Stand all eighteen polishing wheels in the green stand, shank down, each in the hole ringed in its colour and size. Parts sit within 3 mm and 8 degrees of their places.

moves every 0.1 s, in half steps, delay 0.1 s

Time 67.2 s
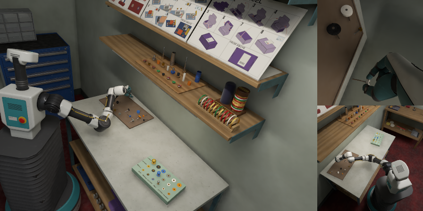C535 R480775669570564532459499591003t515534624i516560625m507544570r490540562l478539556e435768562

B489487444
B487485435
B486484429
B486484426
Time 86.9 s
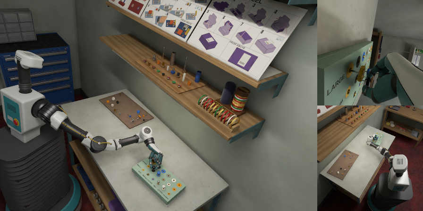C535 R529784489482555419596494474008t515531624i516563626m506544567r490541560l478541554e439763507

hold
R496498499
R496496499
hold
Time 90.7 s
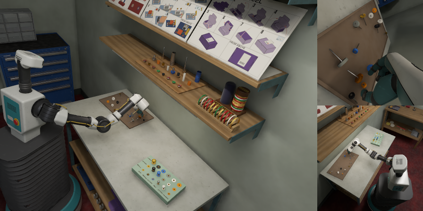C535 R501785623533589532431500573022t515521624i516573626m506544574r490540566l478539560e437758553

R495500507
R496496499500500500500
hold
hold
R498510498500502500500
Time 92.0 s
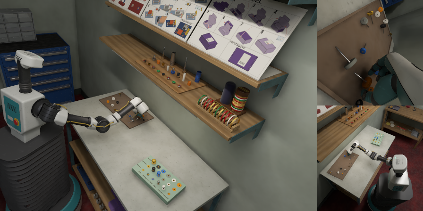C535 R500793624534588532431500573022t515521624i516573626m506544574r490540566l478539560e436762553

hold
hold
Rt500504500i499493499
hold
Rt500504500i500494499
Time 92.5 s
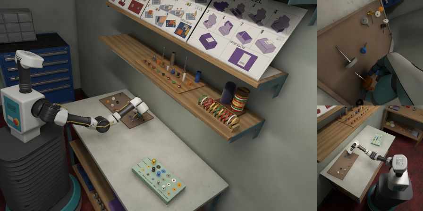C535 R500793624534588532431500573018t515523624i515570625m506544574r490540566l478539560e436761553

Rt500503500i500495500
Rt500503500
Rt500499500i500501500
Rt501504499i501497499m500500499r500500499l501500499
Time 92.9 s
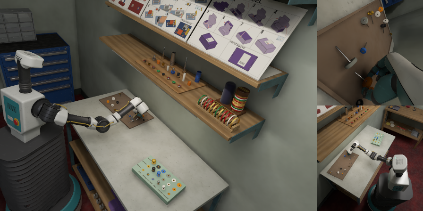C535 R500793624534588532431500573014t515526624i515566626m506544574r490540566l478539560e436761553

Rm500500497r500500497l501500497
R499486496i500495499
R503468495500504498500m500500497r500500497l501500497
R524450489502516491500m500500497r500500497l500501498
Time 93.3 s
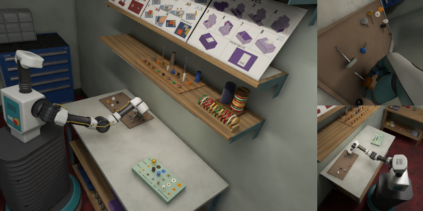C535 R501791624535588532432500573012t515527624i515564625m506544571r490540563l479539557e436761552

R553446479505530483500t500504499m500500497r500501498
R579450468505542476500r500501498l500501499
R589456466507548474500
R593464465509550474500
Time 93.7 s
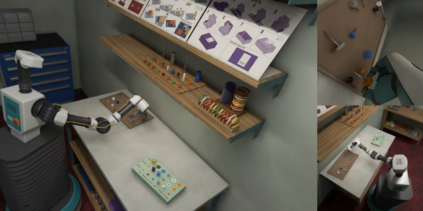C535 R513783620550583525449505586012t515527624i515564625m506544568r490540561l479540555e437761550

R591470467509550474500
R582476469507546476500
R561482478504536481500
R538488486503522485500
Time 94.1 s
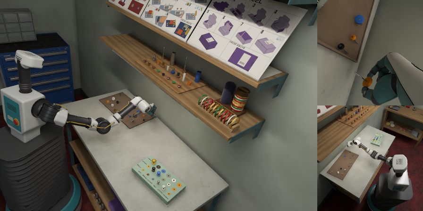C535 R532778613569572509481505598011t515528623i515564625m506544568r490541560l479540555e438760549

R515492495500510492500
R502496498
hold
hold
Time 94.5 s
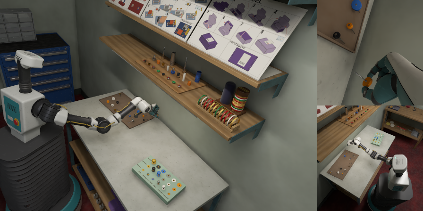C535 R535777612572569506486506599011t515528623i515564625m506544568r490541560l479540555e438760550

hold
B500499499
B498495490
B495487473
B492479455
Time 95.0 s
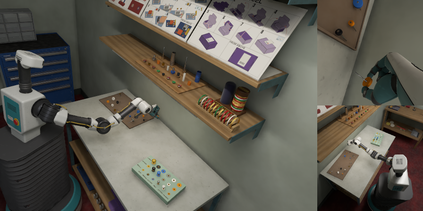C535 R537777607572569505488506599011t515528623i515564625m506544568r490541560l479540555e438760548

Rt499503500m500500499r500501499l500500499 B489473444
B488471440
B489474445
B492480457
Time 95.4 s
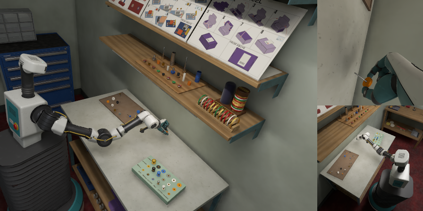C535 R553778560572569493504506600011t514528624i515564625m507544567r490541560l478540554e445760521

Rt500504499i501496499 B495488475
B498494487
B501491481
B502482465
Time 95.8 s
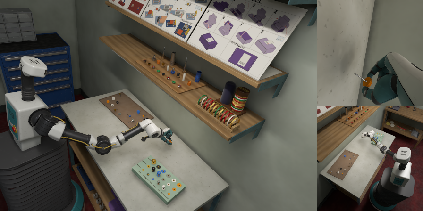C535 R557777539571569487512506599010t514528624i516564625m507544567r490541560l478540554e447760503

B501473449
B501469442
B501469441
B501474449
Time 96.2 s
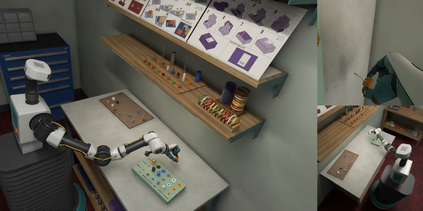C535 R567778491568570476528506596010t514528624i516563625m507544567r490541560l478540554e452760476

B500482464
B500492483
hold
hold
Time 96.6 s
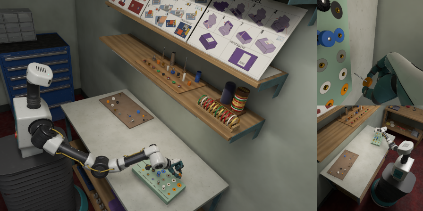C535 R567777474566569472534506594010t514528624i516563625m507544567r490541560l478540554e452761465

hold
Rt501503500
hold
hold
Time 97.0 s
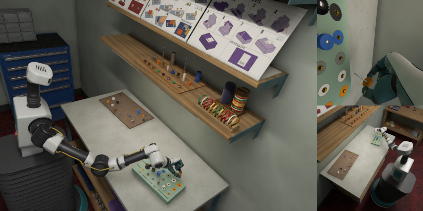C535 R567777474566569471534506594010t514528624i516563625m507544567r490541560l478540554e452760465

hold
hold
hold
hold
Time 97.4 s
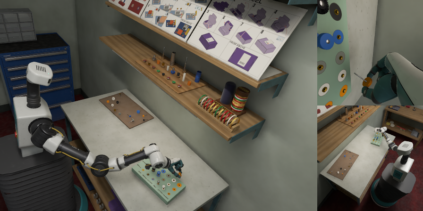C535 R567777474566569472534506594010t515528624i516563625m507544567r490541560l478540554e452760465

R502498489501504494500
R509502476501506485500
R518510458502512477500t501504499
R524512448500514471500
R521512453501514473500
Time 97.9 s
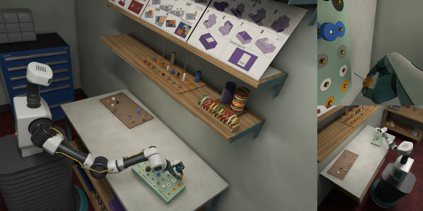C535 R569778470570564469538502592010t515528624i516563625m507544567r490541560l478540554e450762463

R514508467500510480500
R505502485
hold
hold
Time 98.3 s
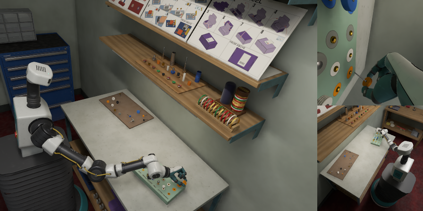C535 R573781462576554464545496589010t515529624i516563625m507544567r490541560l478540554e448765460

hold
R496496501
R498500500
R498506500
R496508501498500500500
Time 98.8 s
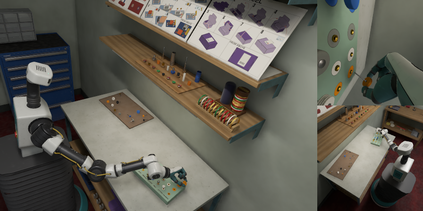C535 R573781462576554464545496589010t515529624i516563625m507544567r490541560l478540554e448765460

R495508503
R495504503
R495500503
R492496502
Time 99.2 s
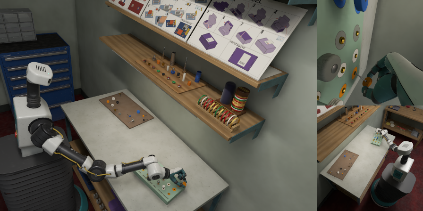C535 R573783462576554464545497589010t515529624i516563625m507544567r490541560l478540554e448766461

R489492504
R487490505
R485488505
R485488505
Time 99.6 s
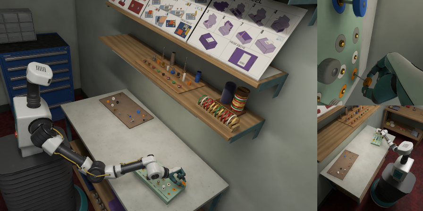C535 R572782463576554464545497589010t515529624i516563625m507544567r490541560l478540554e447767459

R487490507
R487490507
R487490507
R485492505
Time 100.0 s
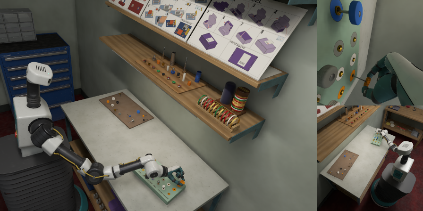C535 R570781464576554464545497589010t515529624i516563625m507544567r490541560l478540554e445769458

R485492505
R485494505
R487494507
R489496504
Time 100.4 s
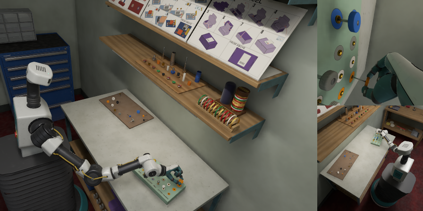C535 R567781465576554464545497589010t515529624i516563625m507544567r490541560l478540554e444771457

R495498503
R496502501
R498506500
R496508501
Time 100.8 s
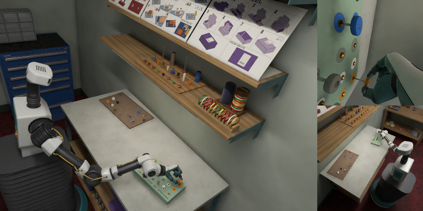C535 R567782465576554464545497589010t515529624i516563625m507544567r490541560l478540554e443771457

R496510501
R496508501
R496508501
R496506501
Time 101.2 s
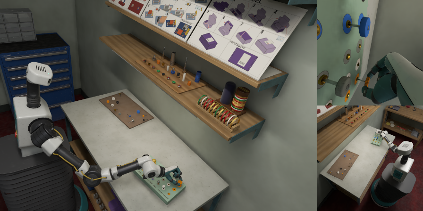C535 R567784465576554464545497589010t515529624i516563625m507544567r490541560l478540554e443772457

hold
hold
hold
Rt500502500i500498500
Rt500501500i500499500
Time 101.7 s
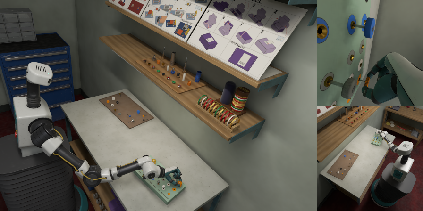C535 R567785465576554464545497589010t515529624i516563625m507544567r490541560l478540554e443772457

R496492501t500498500i500502500
R496488503t500496500i500504500
R495470503500498500500t500493500i500507500m500500501r500500501l500500501
R487454505499492504500m500500502r500500502l500500502
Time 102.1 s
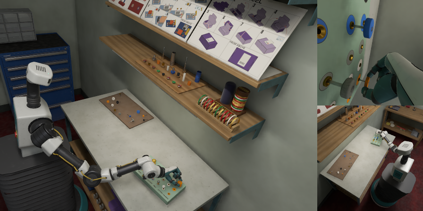C535 R567784466576554464545497589015t515526624i516567625m507544567r490541560l478540554e443772457

R466450515498478513500i500504500m500500505
R444462528497460523500m500500505r500500502l500500502
R428476537495446527500m500500504r500500502
R419486543495440526500i499501500r500500502l500500502
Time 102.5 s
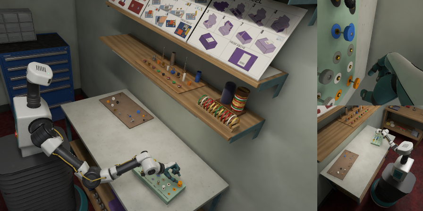C535 R560777470575561476528503596022t515521624i516572625m507544572r490541562l478540556e443768449

R414494548497438523500m500500502r500500502
R412498548498434521500r500500502
R409500547500432518500l501500501
R409500543499432516500r500499501
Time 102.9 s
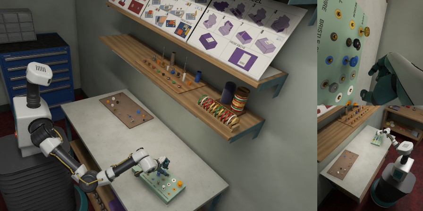C535 R543777480570572505486507599022t515521624i515573625m507544574r490541565l478540558e442764440

R406504541501430514500r500499501
R406506537502430512500l500499501
R403508534504430509500
R406510529506434507500
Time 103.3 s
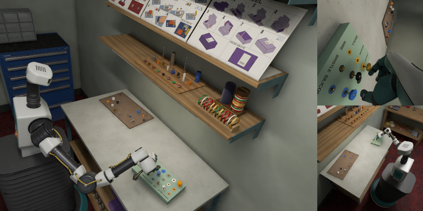C535 R525779488554577534443504582022t515521624i515573625m507544574r490540566l479539559e441762438

R423514522505446505500
R444516513505460503500
R469510508503476504500
R486502503502490502500
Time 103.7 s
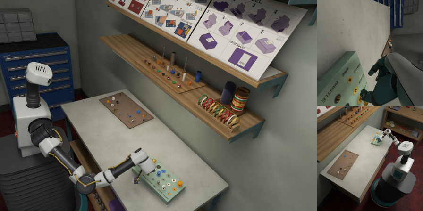C535 R511782493538576552419500559022t515521624i515573625m507544574r490540566l478539559e441763438

hold
hold
R496496501
B500501504
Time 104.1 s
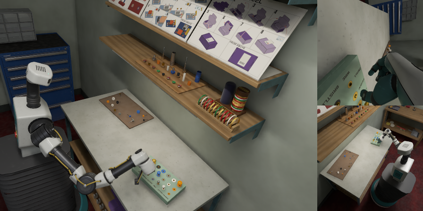C535 R511782493536576554418499557022t515521624i515573625m507544574r490540566l478539559e441763438

B500504514
B500509529
B501514544
B501517556
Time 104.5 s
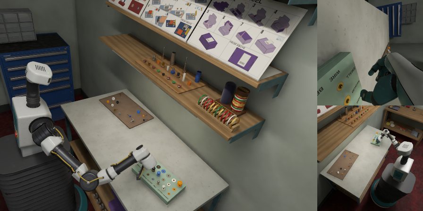C535 R510782505533576556415499552022t515521624i515573625m507544574r490540566l478539559e443763444

B500520565
B500522571
B500523574
B500522572
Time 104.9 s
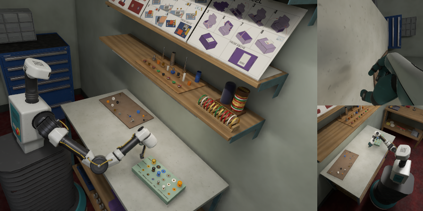C535 R501782550520576562405499532022t515521624i515573625m507544574r490540566l478539559e450763478

B500520565
B500517557
B500513545
B500509530
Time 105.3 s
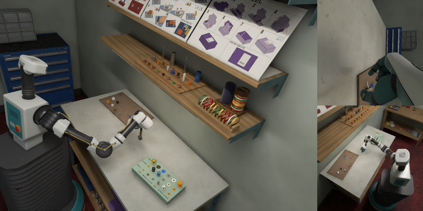C535 R488782582509576564401499515022t515521624i515573625m507544574r490540566l478539559e449763502

B500505515
B501502509
B504504517
B507508533
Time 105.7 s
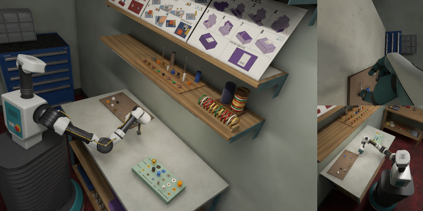C535 R484782590506576565401499510022t515521624i515573625m507544574r490540566l478539559e449763509

B509512547
B511515559
B512517567
B513518572
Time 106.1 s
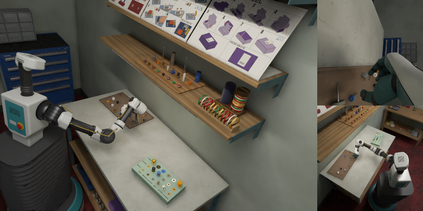C535 R468782622495576565400499494022t515521624i515573625m507544574r490540566l478539559e447763536

B513518573
B512517570
B511516564
B510513553
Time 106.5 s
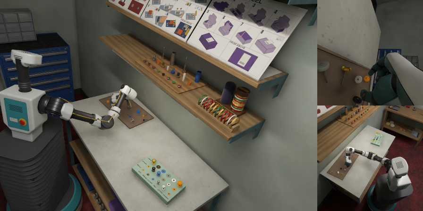C535 R441782656482576562404499474022t515521624i515573625m507544574r490540566l478539559e439763567

B508510541
B505506525
hold
hold
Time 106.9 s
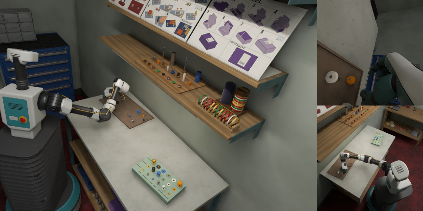C535 R428782668477576560406499466022t515521624i515573625m507544574r490540566l478539559e433763579

R499500496t500501500i500499500 B500500500
R498516500t500503500i500497500m500500499
R498536502500502498500t500505499i501495499m500500497r500500498l501500498
R500548500t500502500i500498500m499500500r499500500l501500500
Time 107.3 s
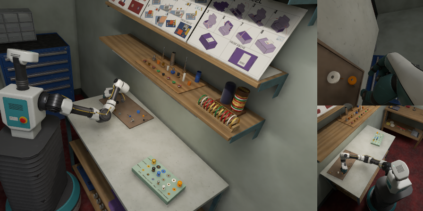C535 R429784668477576561406499466020t515523624i515571625m507544574r490540566l478539559e433763579

R500548498500502498500t500504499i500496499m500500499r500500499l500500499
R499536496500502500500t500501500i500500501m500500501r500500501l500500501
R500520498t500503500i500497500m500500499r500500499l500500499
R498508498t500500501i500500501m500500501r500500501l500500501
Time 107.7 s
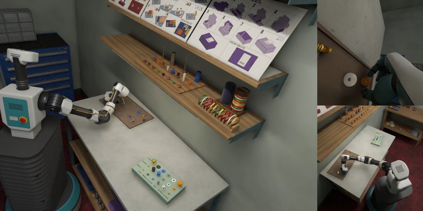C535 R429793668479577561406500467015t515526624i515569625m506543573r490540565l479539559e431767579

Rt500498501i500501500m500500502
Rm500500502
hold
hold
Rt500506500i500496500
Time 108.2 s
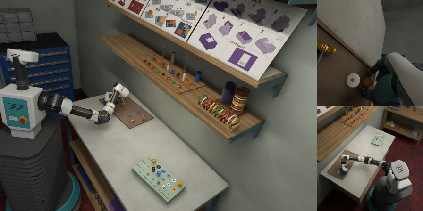C535 R429794668479577561405500467017t515524625i515569625m506543574r490540566l478539560e431767578

hold
Rt500506500i500495500
Rt500505500i500495500
Rt500505500i500495500
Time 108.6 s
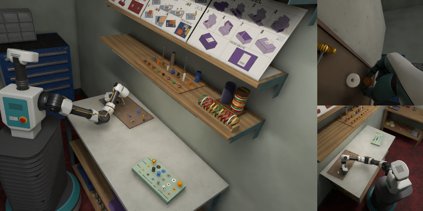C535 R429794668479577561405500467008t515531625i515565626m506543574r490540566l478539560e431767578

Rt500503499i500498499
Rt500507498i500494498m500500498r500500498l501500498
Rt500507497i501494498m500500497r500500497
R500486498500502500500t500508498i501493498m500500497r500500497l501500497
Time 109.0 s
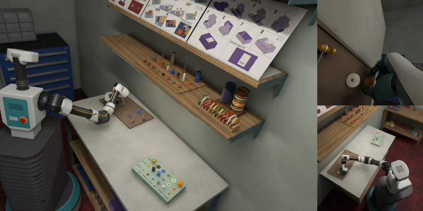C535 R429794668479577561405500467006t515532625i515564625m506543573r490540565l479539558e431767578

R504466499496506503500m500500497r500500497
R513450502491518508500m500500497r500500497l500500498
R526446507485536515500t501506498m500500497r500500497l500500498
R535450511480548522500
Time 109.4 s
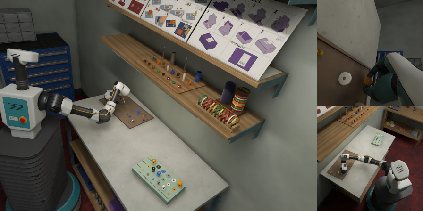C535 R432787669482579559402493479005t515534624i515563625m507544569r490540561l479539555e433764578

R540456514478554525500m500500497r500501498l500501498
R540464514477554525500
R539470512477554525500
R539472512478554525500m500501498r500501499l500501499
